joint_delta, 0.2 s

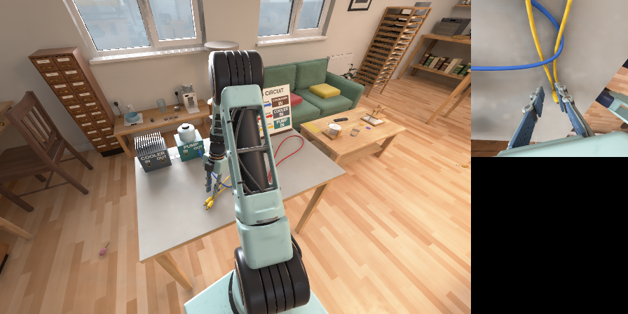R joints 18 41 2 106 16 44 -143, 457 -65 39, -11 26 -96, -91 -40 0, 29. Torso joints 363. Base. Camera -9 93 704, 62 -38 -69, -52 -85 0

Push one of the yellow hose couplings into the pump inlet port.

R500507501497500495499500 B500500500
